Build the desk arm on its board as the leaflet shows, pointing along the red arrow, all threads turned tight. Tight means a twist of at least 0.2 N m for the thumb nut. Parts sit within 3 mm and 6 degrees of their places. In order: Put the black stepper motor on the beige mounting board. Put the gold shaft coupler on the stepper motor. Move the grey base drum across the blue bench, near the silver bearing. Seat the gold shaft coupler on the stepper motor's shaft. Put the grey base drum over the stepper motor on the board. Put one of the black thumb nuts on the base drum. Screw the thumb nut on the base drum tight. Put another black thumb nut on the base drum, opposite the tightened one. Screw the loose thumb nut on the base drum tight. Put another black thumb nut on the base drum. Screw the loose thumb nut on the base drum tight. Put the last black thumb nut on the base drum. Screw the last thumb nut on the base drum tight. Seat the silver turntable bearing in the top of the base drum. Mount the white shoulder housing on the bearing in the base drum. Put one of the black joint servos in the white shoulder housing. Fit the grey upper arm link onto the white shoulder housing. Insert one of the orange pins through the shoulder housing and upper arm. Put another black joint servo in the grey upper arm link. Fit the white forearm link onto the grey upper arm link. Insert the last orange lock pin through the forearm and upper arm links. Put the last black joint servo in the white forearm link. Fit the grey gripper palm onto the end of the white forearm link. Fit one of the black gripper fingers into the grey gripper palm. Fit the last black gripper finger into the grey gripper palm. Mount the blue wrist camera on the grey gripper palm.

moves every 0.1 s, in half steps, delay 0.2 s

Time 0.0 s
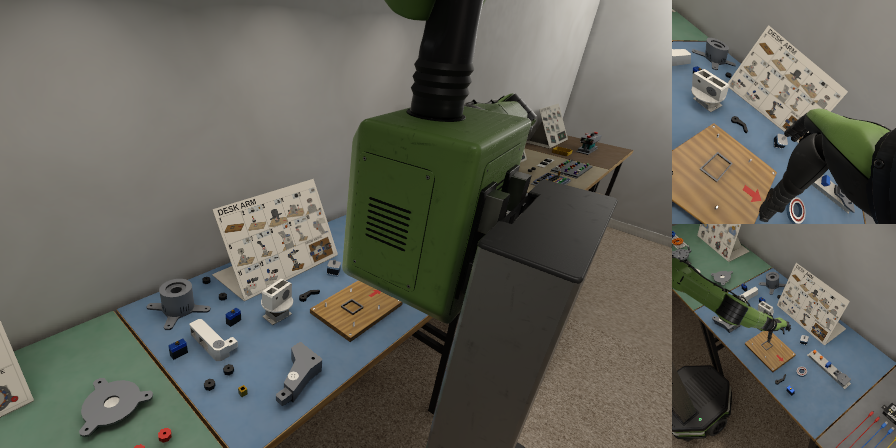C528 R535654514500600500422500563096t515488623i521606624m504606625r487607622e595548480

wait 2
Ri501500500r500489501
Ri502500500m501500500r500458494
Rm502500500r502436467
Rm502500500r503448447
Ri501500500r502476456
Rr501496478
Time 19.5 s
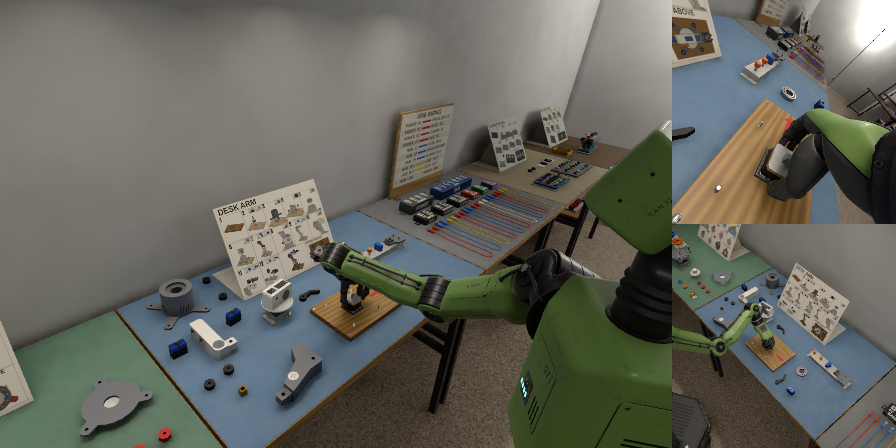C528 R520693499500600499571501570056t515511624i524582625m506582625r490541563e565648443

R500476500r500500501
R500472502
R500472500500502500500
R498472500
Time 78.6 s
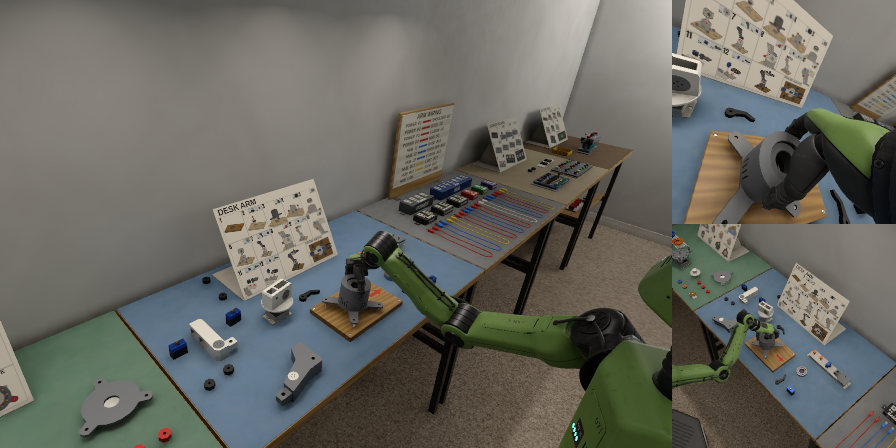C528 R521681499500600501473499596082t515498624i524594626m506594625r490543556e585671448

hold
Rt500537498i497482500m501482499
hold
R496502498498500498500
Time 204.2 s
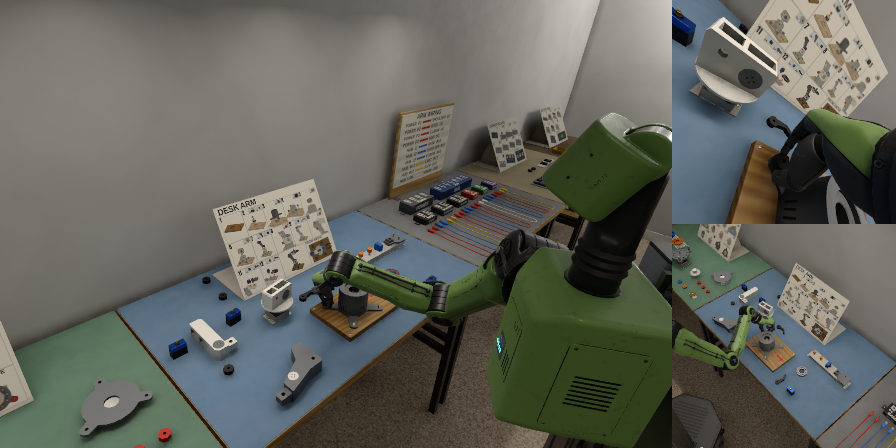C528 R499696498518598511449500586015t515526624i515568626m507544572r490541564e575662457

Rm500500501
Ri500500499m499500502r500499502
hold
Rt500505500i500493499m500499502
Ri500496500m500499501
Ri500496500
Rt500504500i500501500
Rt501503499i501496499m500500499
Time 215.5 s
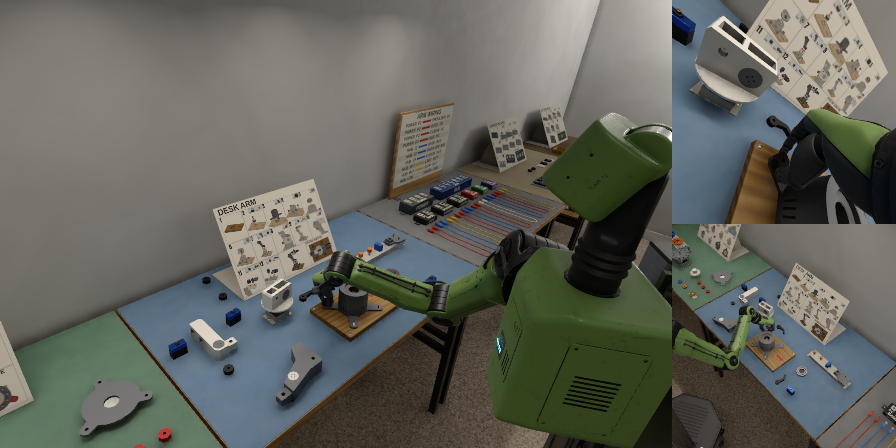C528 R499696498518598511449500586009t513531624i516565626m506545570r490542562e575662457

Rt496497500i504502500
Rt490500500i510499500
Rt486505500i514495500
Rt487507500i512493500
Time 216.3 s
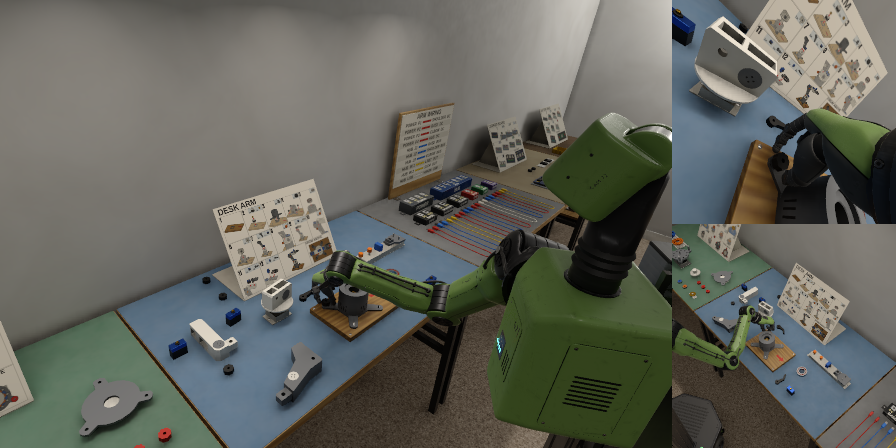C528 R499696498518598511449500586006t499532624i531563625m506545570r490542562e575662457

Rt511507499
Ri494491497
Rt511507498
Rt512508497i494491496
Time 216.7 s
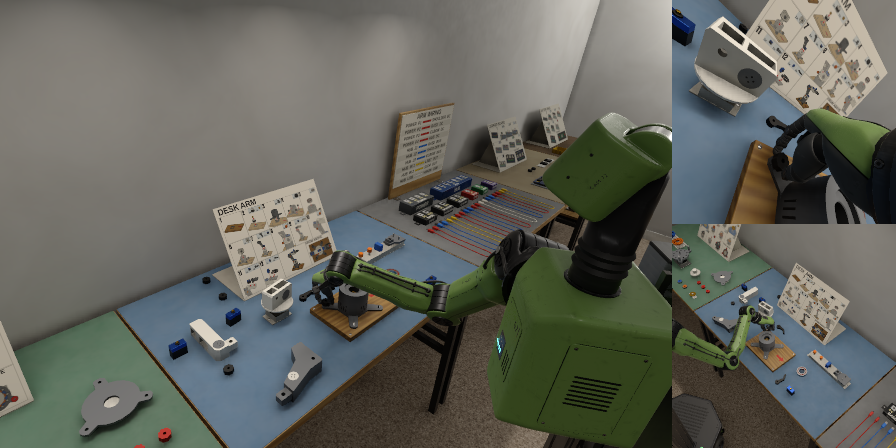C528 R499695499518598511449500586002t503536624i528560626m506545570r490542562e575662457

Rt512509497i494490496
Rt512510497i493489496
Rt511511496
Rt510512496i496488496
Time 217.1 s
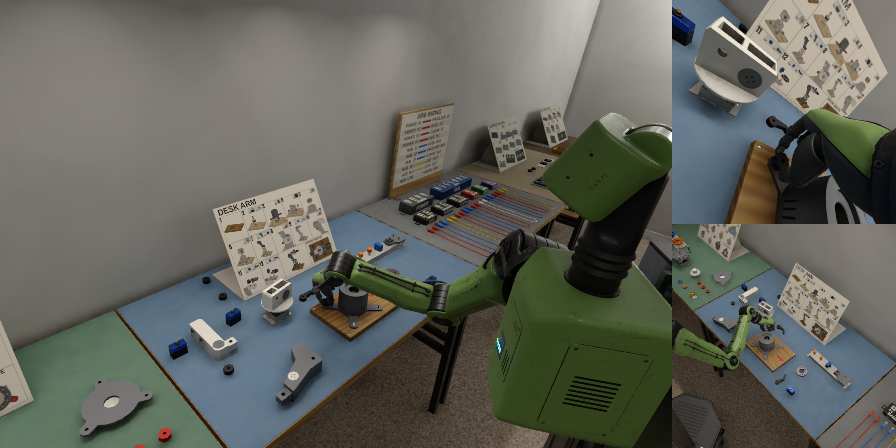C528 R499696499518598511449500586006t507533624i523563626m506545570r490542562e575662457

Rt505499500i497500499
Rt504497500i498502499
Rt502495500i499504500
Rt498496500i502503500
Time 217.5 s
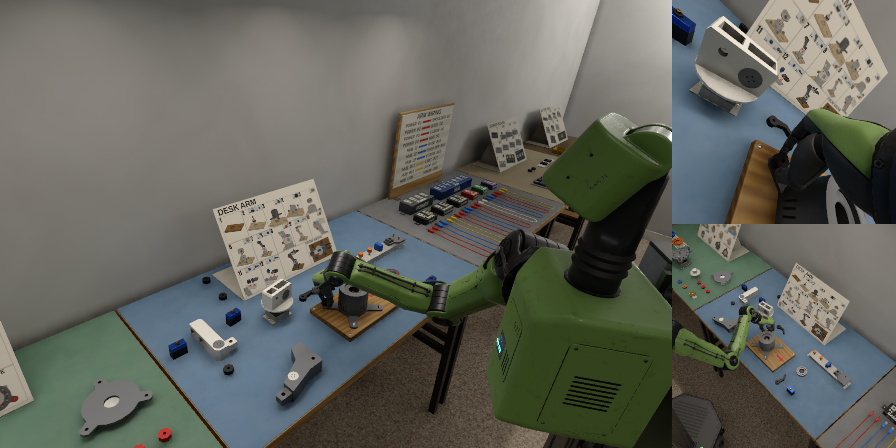C528 R499696498518598511449500586009t512531624i516565626m506545570r490542562e575662457

Rt492499500i508501500
Rt487503500i513496500
Rt486507500i513493500
Rt492508500i508492500
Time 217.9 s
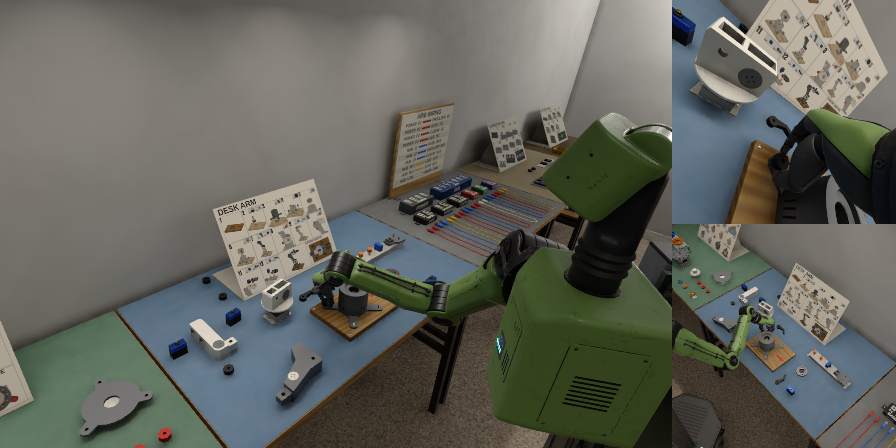C528 R499696498518598511449500586016t512526624i518569626m507545570r490542562e575662457

Rt500510499i500491498
Rt508512499i495488497
Rt510512498i493487496
Rt510507499i494490497
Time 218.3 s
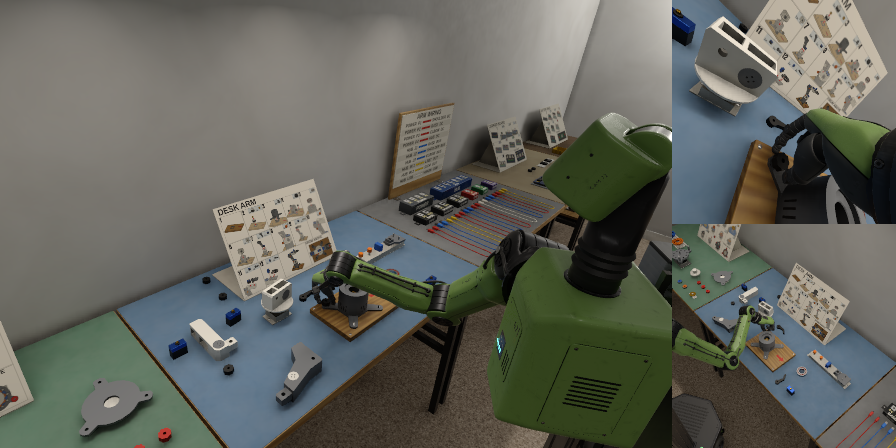C528 R499696498518598511449500586004t500534624i530561626m506545570r490542562e575662457

Rt510507499
Rt511507498i495491496
Rt511508498i494491496
Rt512509497i494491496
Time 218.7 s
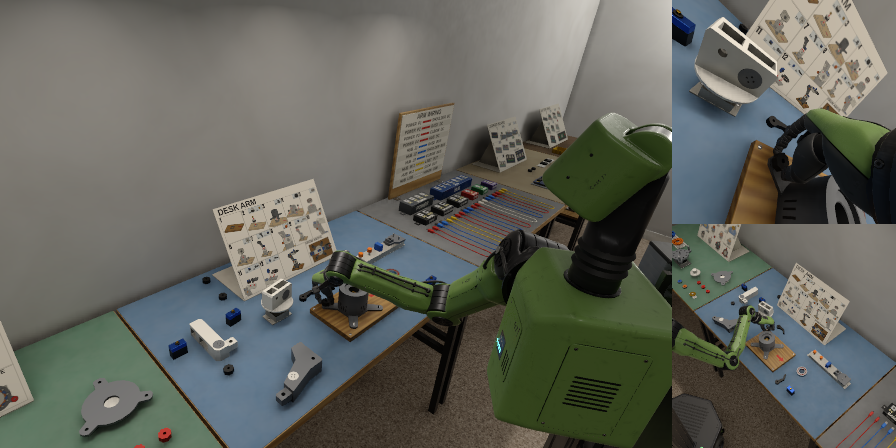C528 R499696498518598511449500586003t503535624i527561626m506545570r490542562e575662457

Rt512510497i493490496
Rt511511496i494489496
Rt511512496
Ri498487496
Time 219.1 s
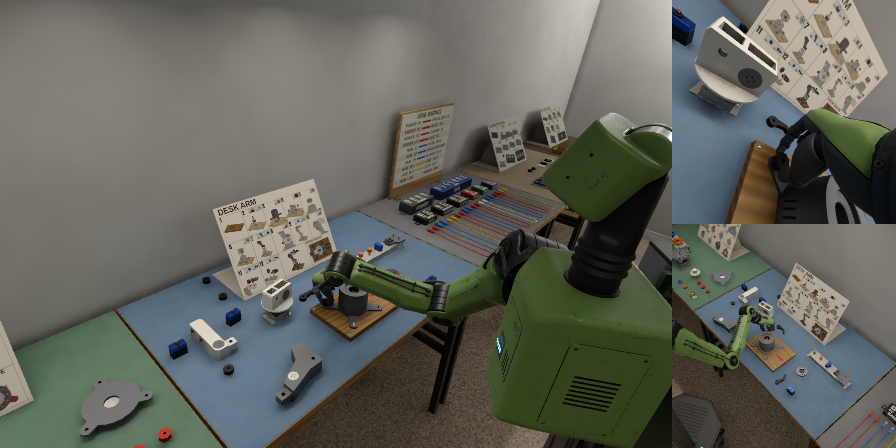C528 R499696498518598511449500586007t507533624i523564626m506545570r490542562e575662457

Rt504498500i498501500
Rt503495500i499504500
Rt501495500
Rt495497500i505502500
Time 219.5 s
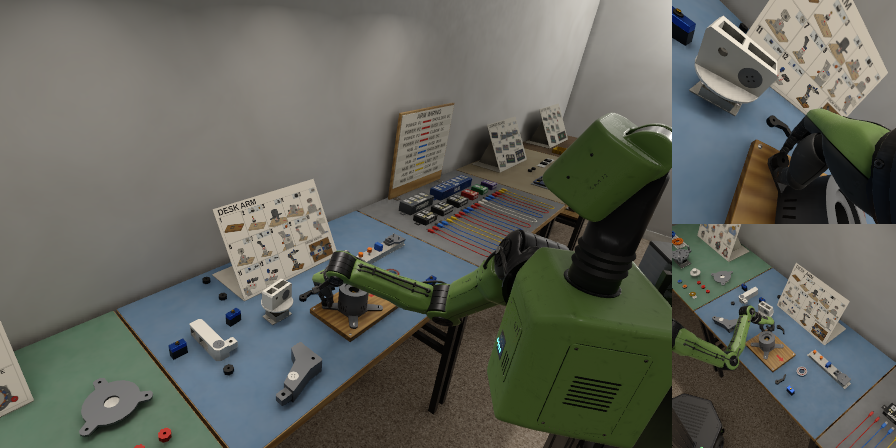C528 R499696498518598511449500586010t513530624i516566626m506545570r490542562e575662457

Rt489502500i511498500
Rt485506500i514494500
Rt489508500i511492500
Rt496509500i503492499
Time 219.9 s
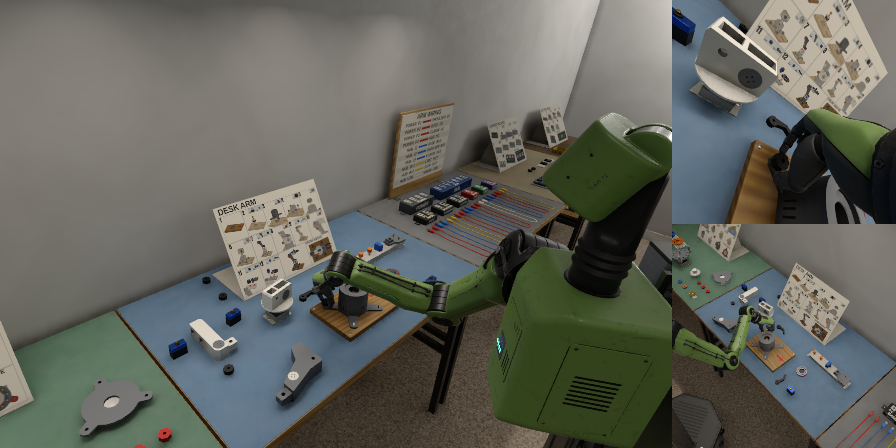C528 R499696498518598511449500586016t510526624i521569626m506545570r490542562e575662457

Rt505511499i496489498
Rt509513498i493487496
Rt511508499i494490497
hold
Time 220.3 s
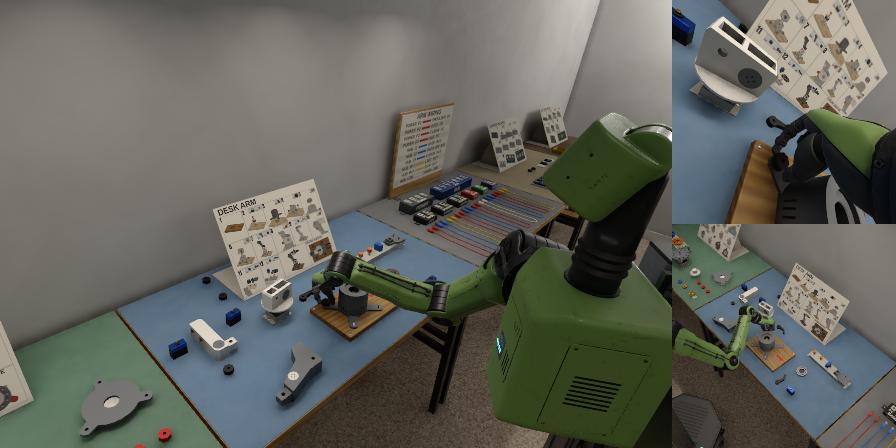C528 R499696498518598511449500586003t500535624i530561626m506545570r490542562e575662457

Rt511507499i495491497
Rt511508498i494491496
Rt512508497i494491496
Rt512509497i493490496
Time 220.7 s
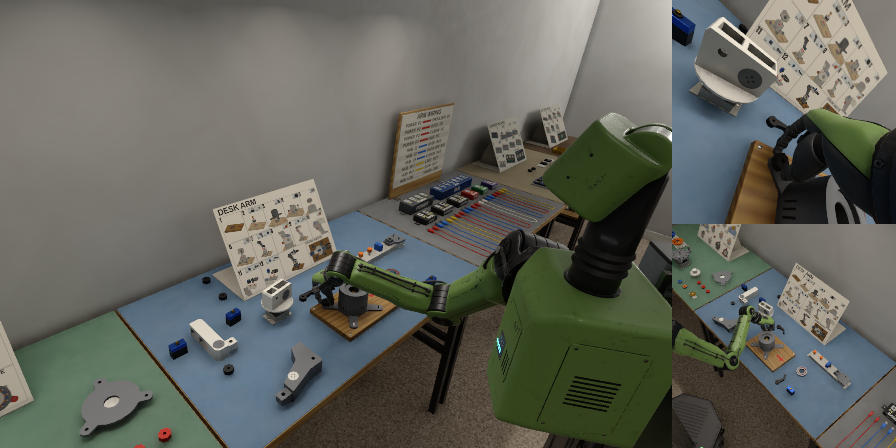C528 R499696499518598511449500586003t503535624i527561626m506545570r490542562e575662457

Rt512510496i494489496
Rt512511496i495488496
Ri497487496
Rt505499500i497500500
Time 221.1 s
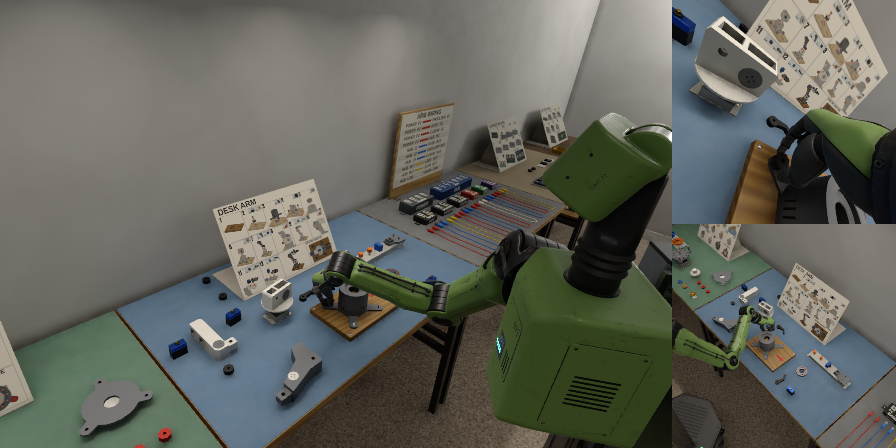C528 R499696498518598511449500586008t508532624i521564626m506545570r490542562e575662457

Rt503496500i498503499
Rt502495500i500504499
Rt498497500i503502500
Rt491500500i509500500
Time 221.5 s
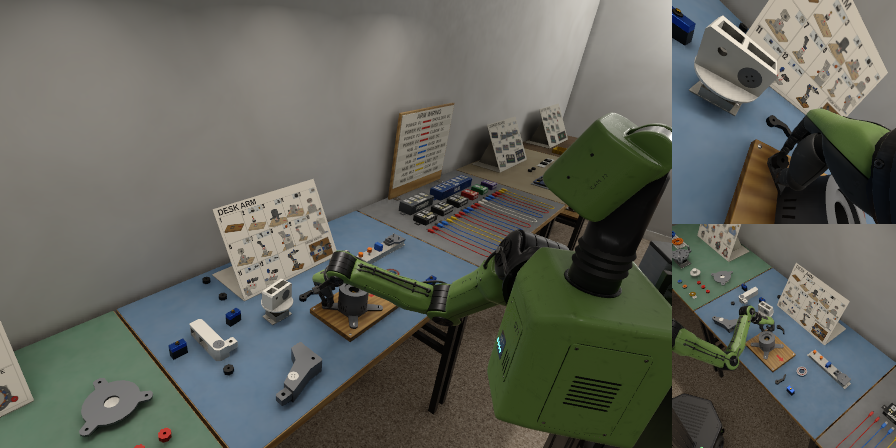C528 R500696498518598511449500586012t514529624i515567626m507545570r490542562e575662457

Rt486505500i513496500
Rt486507500i513493500
Rt493508500i507492500
Rt502510499i499490498
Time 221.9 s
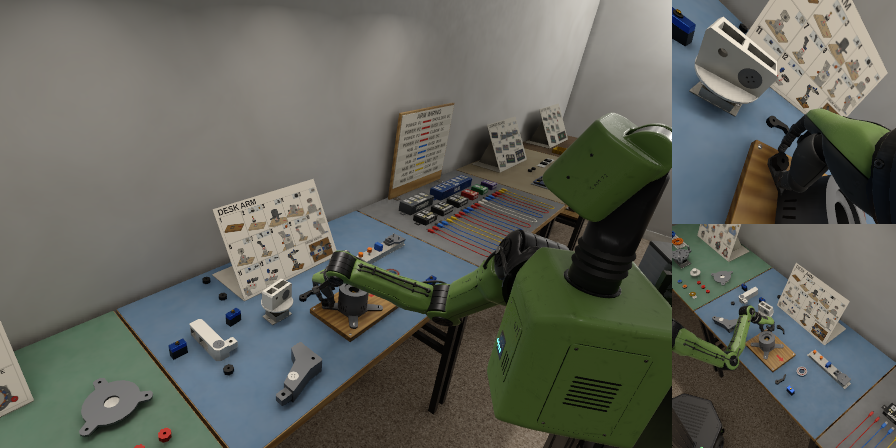C528 R499696498518598511449500586015t509526624i521569626m506545570r490542562e575662457

Rt509513499i494487497
Rt510512498i493487496
Rt510508499i494490497
Rt510507499i494491497
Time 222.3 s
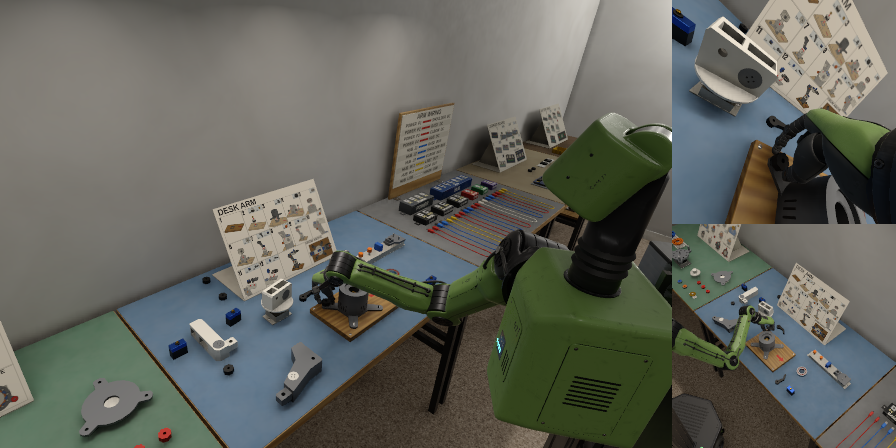C528 R499696498518598511449500586002t501536624i530560625m506545570r490542562e575662457

Rt511508498i494491496
Rt512508497i494491496
Rt512509497i493490496
Rt512510496
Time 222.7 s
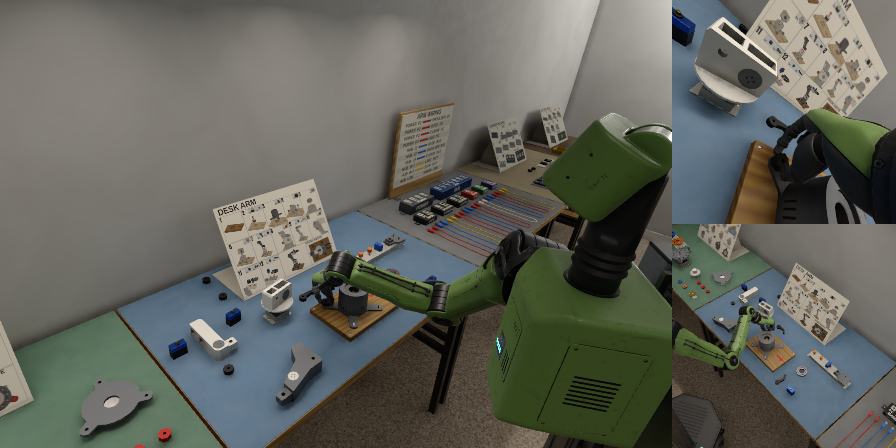C528 R499696498518598511449500586004t504534624i526562626m506545570r490542562e575662457

Rt511511496i494488496
Rt510512496
Rt509513496
Rt503497500i498501499
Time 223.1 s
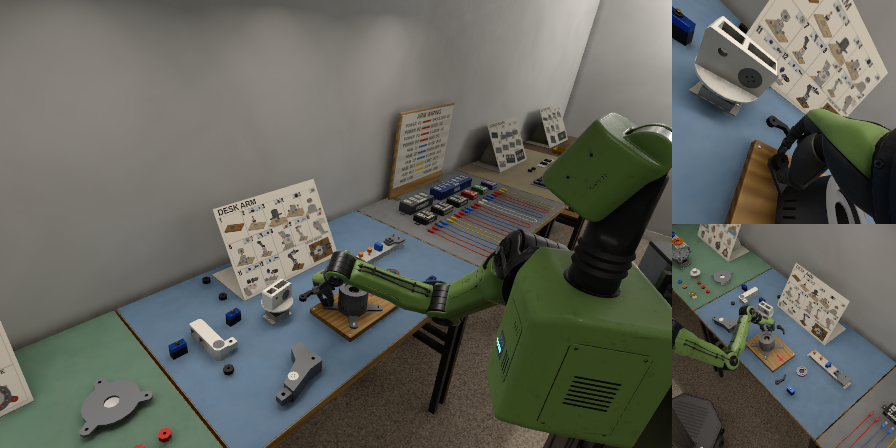C528 R499696499518598511449500586009t510531624i519565626m506545570r490542562e575662457

Rt502495500i499504499
Rt500495500i501503499
Rt495498500i507501500
Rt488502500i512497500
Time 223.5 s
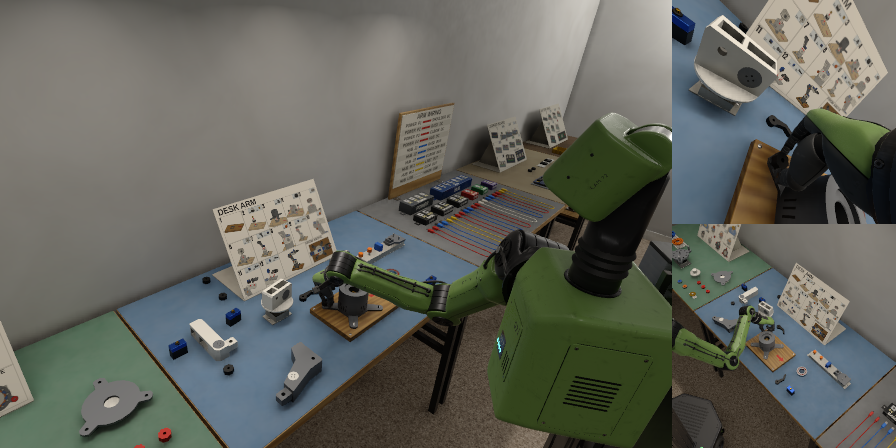C528 R500696499518598511449500586013t514528624i515568625m507545570r490542562e575662457

Rt486506500i514494500
Rt490508500i510493500
Rt498510500i502491500
Rt506512499i495489498
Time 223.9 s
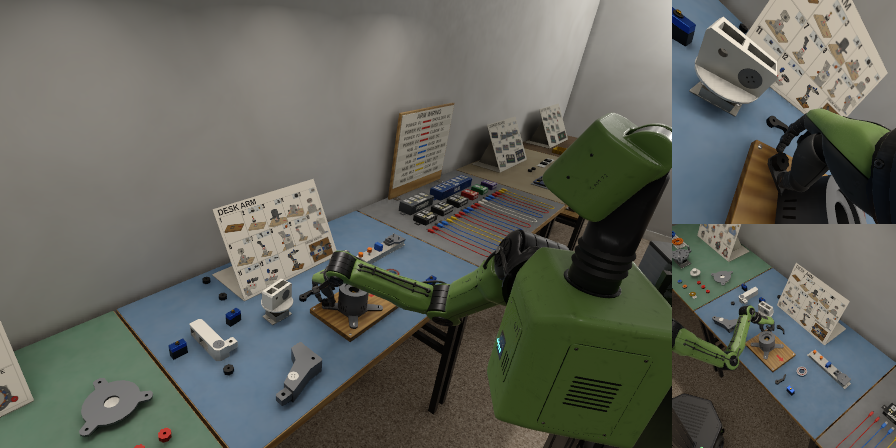C528 R499696498518598511449500586012t504528624i527566625m506545570r490542562e575662457

Rt510513498i493487496
Rt511508499i494490497
hold
Rt511508499i494490497
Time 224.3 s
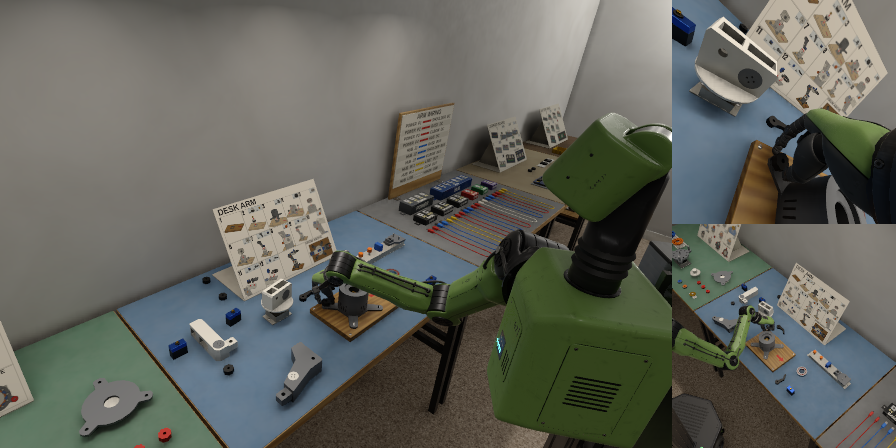C528 R499696498518598511449500586002t501536624i529560626m506545570r490542562e575662457

Rt511509498i493490496
Rt512509497i493490496
Rt512510496i494489495
Rt511511496i495488496
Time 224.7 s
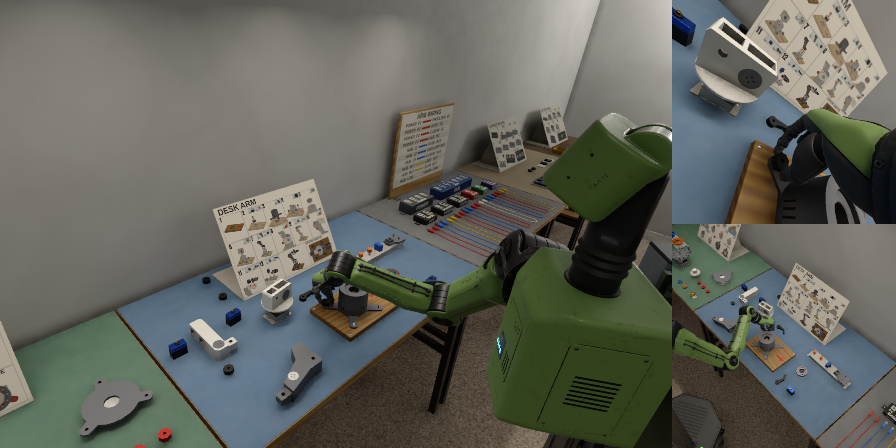C528 R499695498518598511449500586005t505534624i526563626m506545570r490542562e575662457

Rt510512496i495487496
hold
Rt503498500i497500499
Rt501495500i499503499
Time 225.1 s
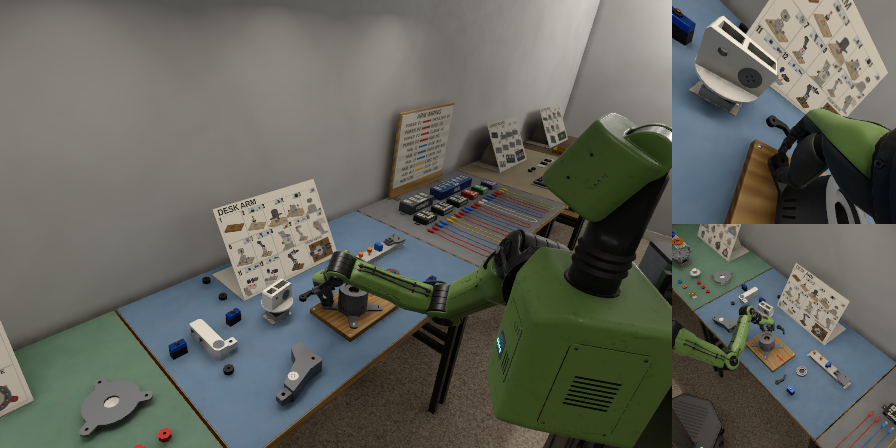C528 R499696498518598511449500586009t512532624i518566626m506545570r490542562e575662457

Rt500494500i500503499
Rt496497500i504502500
Rt490500500i510499500
Rt486505500i514495500
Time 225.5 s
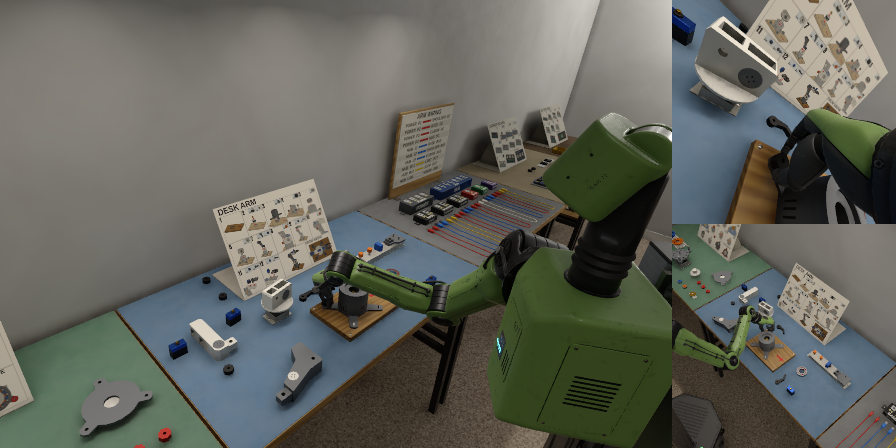C528 R499696498518598511449500586014t515528624i515568625m507545570r490542562e575662457

Rt487507500i512493500
Rt494509500i505492500
Rt504511499i498490498
Rt510513499i494487497
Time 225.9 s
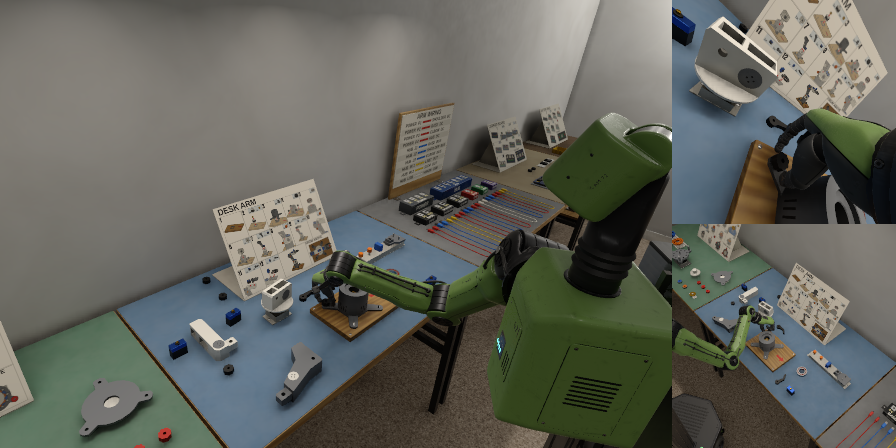C528 R499696498518598511449500586010t501530624i529565626m506545570r490542562e575662457

Rt511508499i494490497
Rt510506499
Ri494491497
Rt510507498i494491496
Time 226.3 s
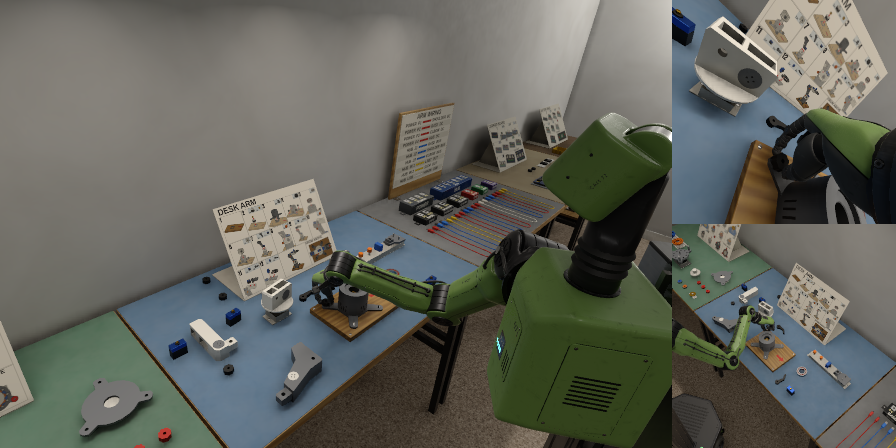C528 R499696499518598511449500586000t503538624i528559626m506545570r490542562e575662457

Rt511508497i494491496
Rt512509497i494490496
Rt512510497i494489496
Rt511511496i494488496
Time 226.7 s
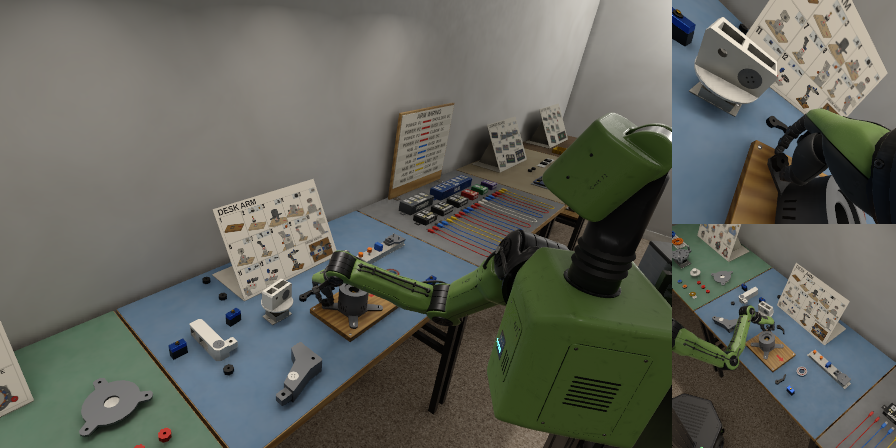C528 R499696499518598511449500586005t505534624i524563626m506545570r490542562e575662457

Rt510512496
Rt505499500i497500500
Rt503496500i499502499
Rt502495500i500504499
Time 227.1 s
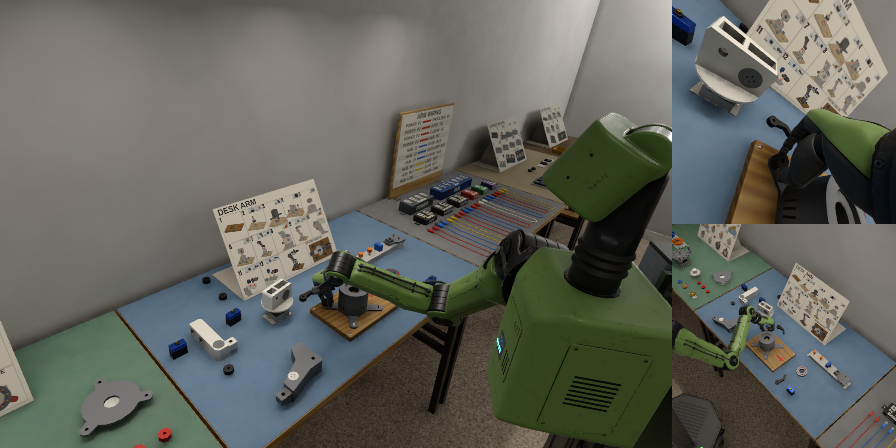C528 R499696498518598511449500586009t512531624i516565626m506545570r490542562e575662457

Rt498496499i502503499
Rt492499500i508501500
Rt486503500i512497500
Rt486507500i513493500
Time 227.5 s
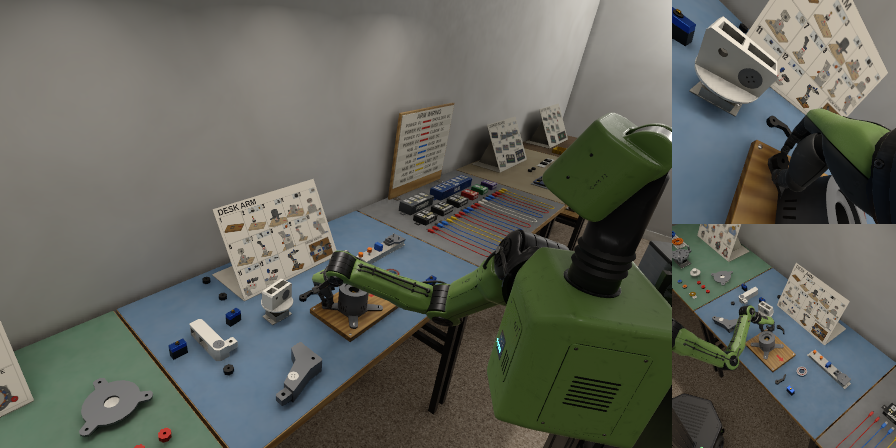C528 R499696498518598511449500586015t515527624i516569625m507545570r490542562e575662457

Rt492508500i508492500
Rt501510500i501491499
Rt508512499i495488498
Rt510512498i493487496
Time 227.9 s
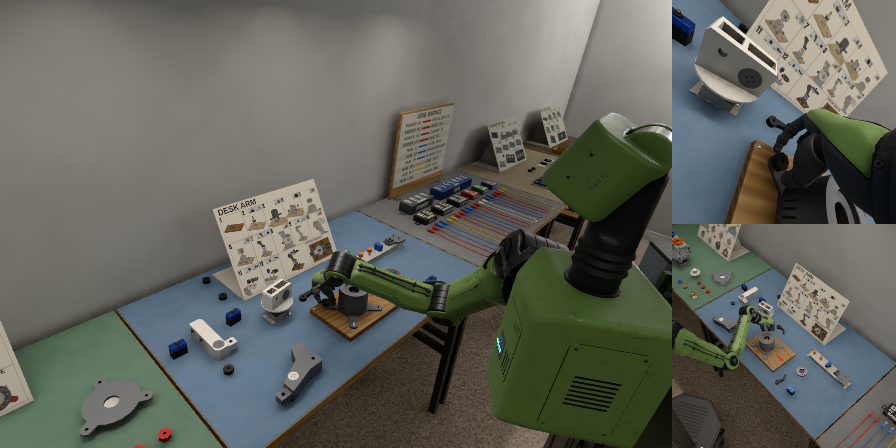C528 R499696498518598511449500586007t500532624i530563625m506545570r490542562e575662457

Rt510507499i494491497
Rt510507499
Rt511507498i495491496
Rt511508497i494491496
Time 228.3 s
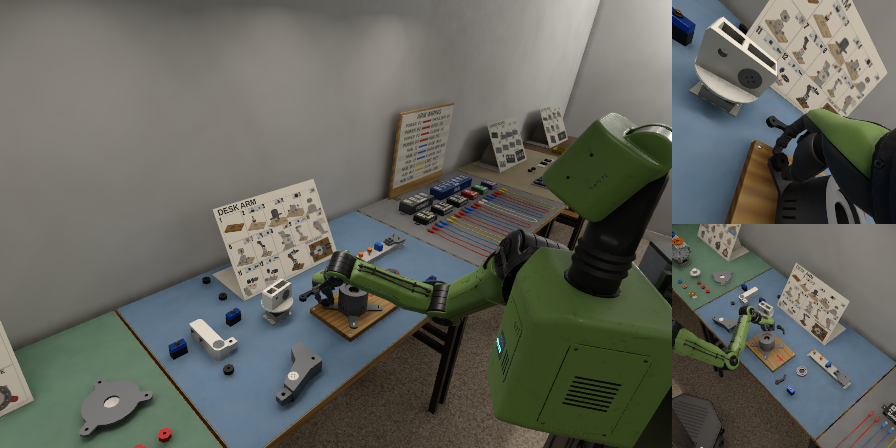C528 R499696498518598511449500586001t502536624i528560626m506545570r490542562e575662457

Rt511509497i493490496
Rt511510497i493490496
Rt511511496i495489496
Rt510512496i496488496
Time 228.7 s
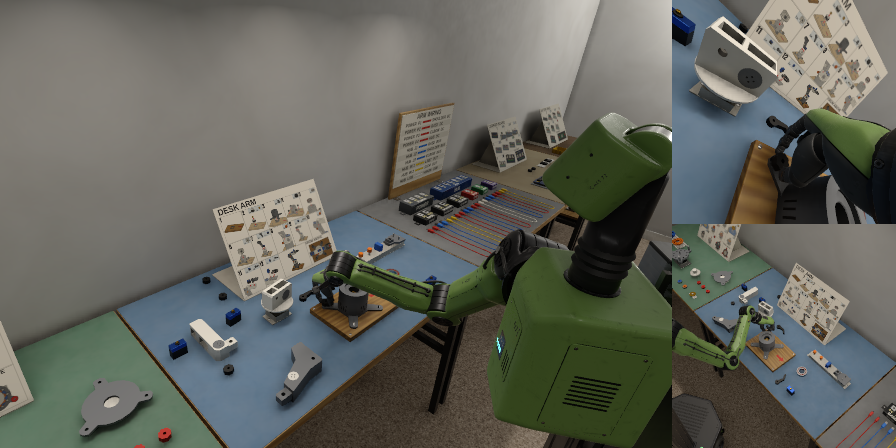C528 R499696499518598511449500586006t507533624i523563626m506545570r490542562e575662457

Rt509512496
Rt504498500i498501500
Rt502495500i499504500
Ri501504500
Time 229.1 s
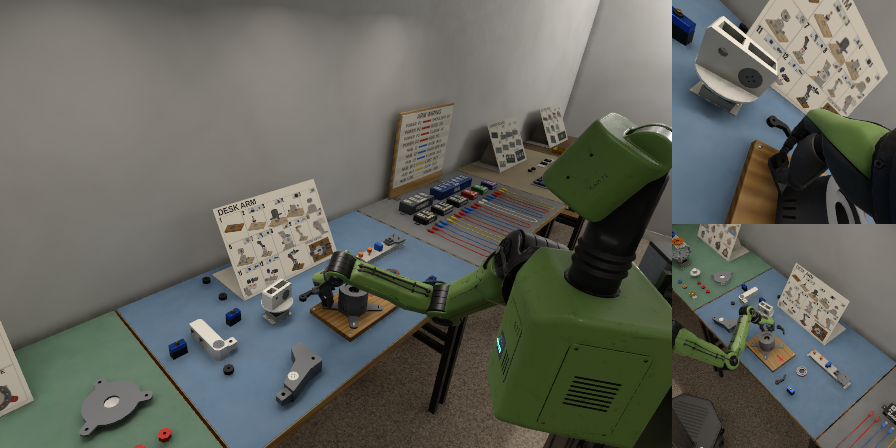C528 R499696498518598511449500586009t513531624i516565626m506545570r490542562e575662457

Rt495497500i505502500
Rt489501500i511498500
Rt485506500i514494500
Rt489508500i511492500
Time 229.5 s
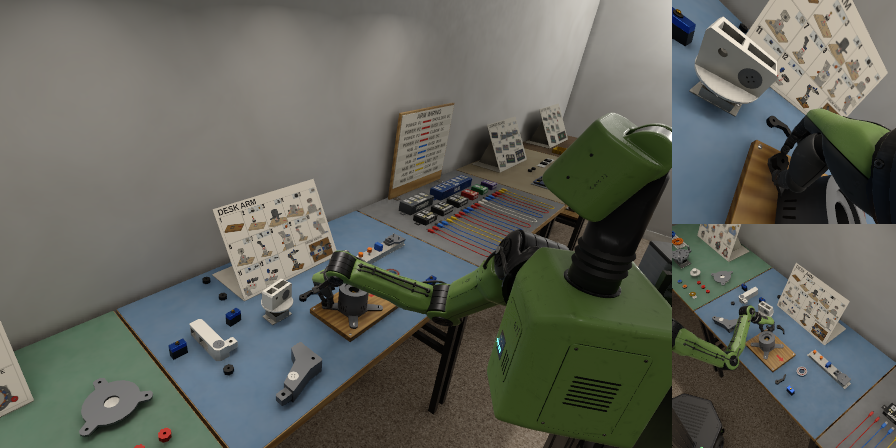C528 R499696498518598511449500586016t514526624i517569626m507545570r490542562e575662457

Rt497509500i504492499
Rt505511499i496489498
Rt509513498i493487496
Rt511508499i494490497
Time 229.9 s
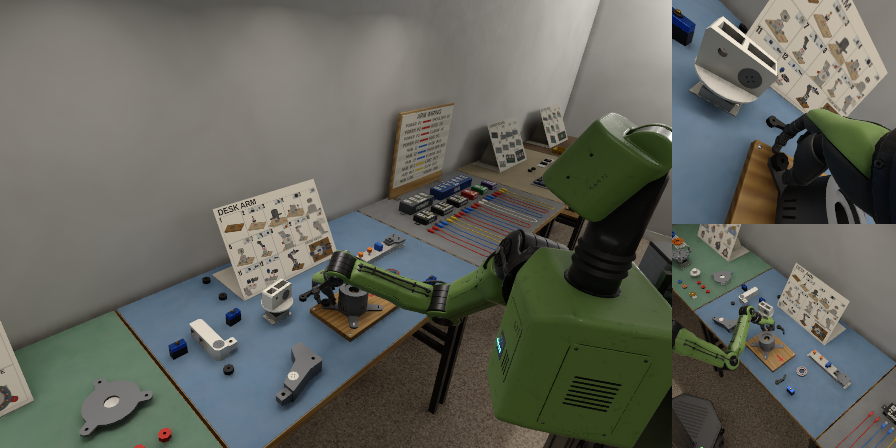C528 R499696498518598511449500586005t500533624i531562626m506545570r490542562e575662457

hold
Ri494491497
Rt511508498i494491496
Rt511508497i493491496
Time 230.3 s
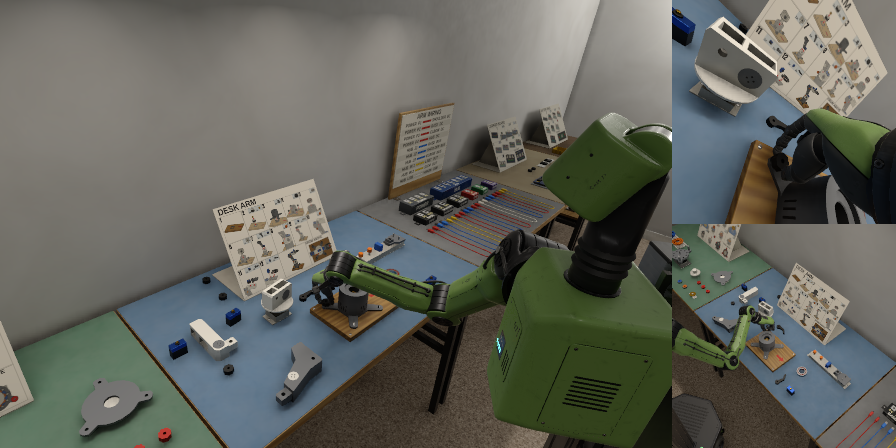C528 R499696498518598511449500586002t503536624i528560626m506545570r490542562e575662457

Rt512509497i494490496
Rt512510496i494489496
Rt511512496i495488496
Rt510512496
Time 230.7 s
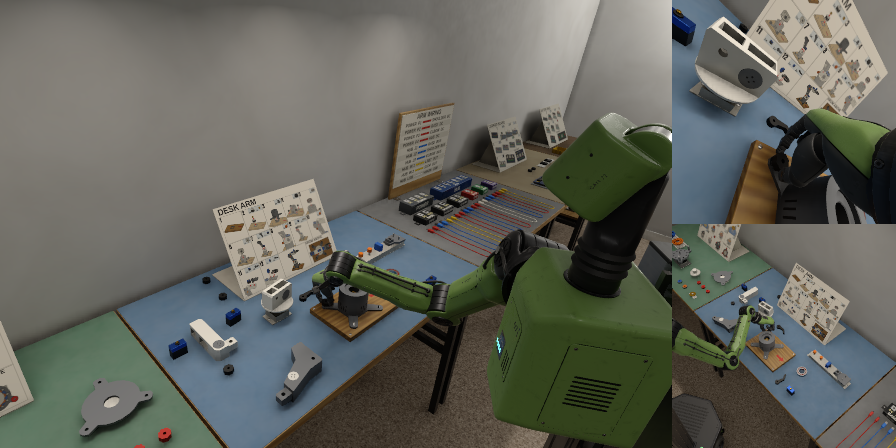C528 R499696498518598511449500586007t507532624i522564626m506545570r490542562e575662457

Rt505512496i499488496
Rt504505498i500494498
Rt503497500i500502500
Rt503495500i500504500
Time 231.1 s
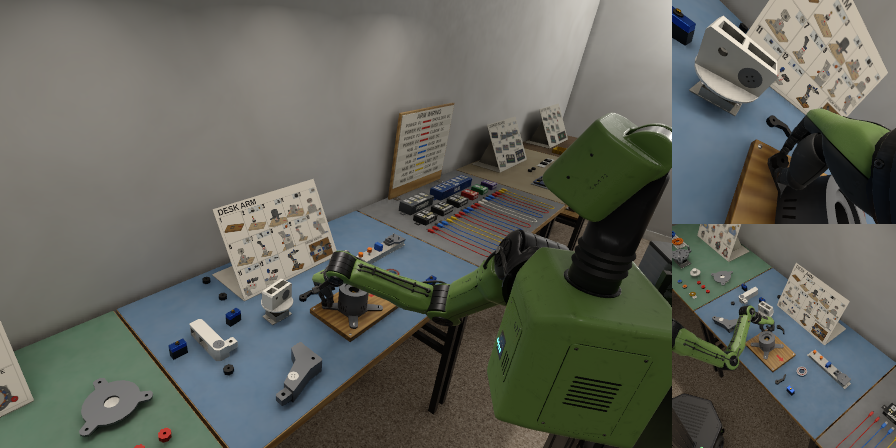C528 R499696498518598511449500586009t513531624i516566626m506545570r490542562e575662457

hold
hold
hold
hold
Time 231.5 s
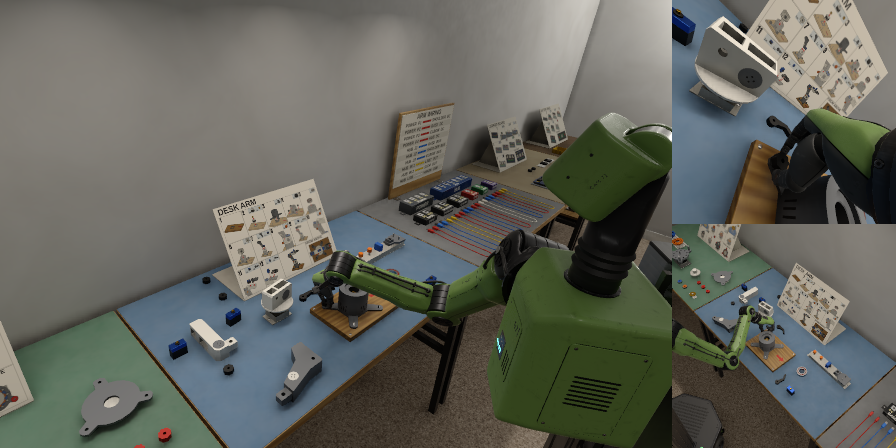C528 R499696498518598511449500586015t515526624i516569626m507545570r490542562e575662457

Rm500500501
Rt500499501i500499500m500499504r500499503
Rr500499504
Rt500501501i500496500
Rt500504500i500494499
Rt500505500i500494500
